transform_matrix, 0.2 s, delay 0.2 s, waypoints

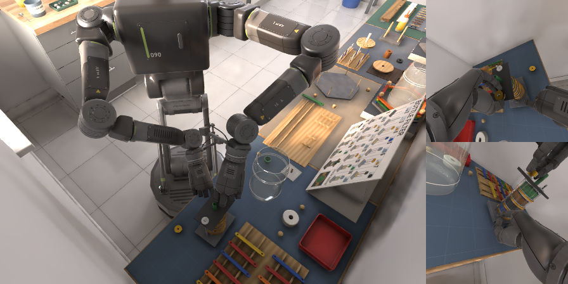R 432 97 10, 20 5 -98, 96 21 20, 0, tips 32 78 95, 29 110 121, 6 40 64, -10 37 59, -22 37 54. L 512 146 169, 0 0 -100, -91 40 0, 22, tips 15 -28 125, 24 -65 125, 6 -65 126, -10 -40 66, -21 -39 60. Base. Camera 865 92 893, -61 4 -79, 9 100 -2
right matrix: -0.213 0.957 0.196 0.432 0.977 0.207 0.050 0.097 0.007 0.202 -0.979 0.010; gripper: 0.000; thumb: 0.032 0.078 0.095; index: 0.029 0.110 0.121; middle: 0.006 0.040 0.064; ring: -0.010 0.037 0.059; little: -0.022 0.037 0.054
left matrix: -0.404 -0.915 0.000 0.512 -0.915 0.404 0.001 0.146 -0.001 0.000 -1.000 0.169; gripper: 0.022; thumb: 0.015 -0.028 0.125; index: 0.024 -0.065 0.125; middle: 0.006 -0.065 0.126; ring: -0.010 -0.040 0.066; little: -0.021 -0.039 0.060
base: 0.000 0.000 0.000

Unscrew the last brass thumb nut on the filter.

right matrix: -0.212 0.962 0.170 0.429 0.977 0.208 0.041 0.095 0.004 0.175 -0.985 0.004; thumb: 0.032 0.078 0.094; index: 0.027 0.098 0.125; middle: 0.005 0.040 0.065; ring: -0.010 0.038 0.059; little: -0.022 0.038 0.055
left matrix: 0.295 -0.956 0.003 0.513 -0.956 -0.295 -0.001 0.146 0.001 -0.002 -1.000 0.168; gripper: 0.004; thumb: 0.017 -0.045 0.119; index: 0.023 -0.057 0.123; middle: 0.005 -0.058 0.123; ring: -0.010 -0.040 0.061; little: -0.020 -0.040 0.055
base: 0.001 0.000 0.001
